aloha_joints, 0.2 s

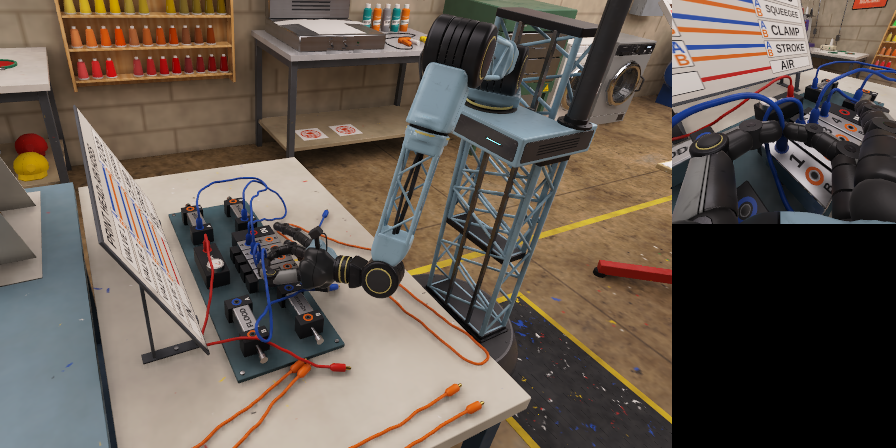R joints -32 71 -2 92 82 -76 74, 826 129 85, 67 -73 -17, -74 -68 -1, 0, tips 0 -15 158, 30 100 174, 0 9 160, -30 118 163. Torso joints 639. Base. Camera 1156 931 746, -46 -71 -54, -87 49 8
[-0.557, 1.234, -0.043, 1.614, 1.434, -1.320, 1.298, 0.00, 0.000, -0.015, 0.158, 0.030, 0.100, 0.174, 0.000, 0.009, 0.160, -0.030, 0.118, 0.163, 0.639, 0.000, 0.000, 0.000]

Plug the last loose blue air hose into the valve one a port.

[-0.565, 1.228, -0.042, 1.625, 1.434, -1.327, 1.304, 0.15, 0.000, -0.027, 0.159, 0.030, 0.119, 0.162, 0.000, 0.024, 0.160, -0.030, 0.124, 0.157, 0.639, 0.000, 0.000, 0.000]
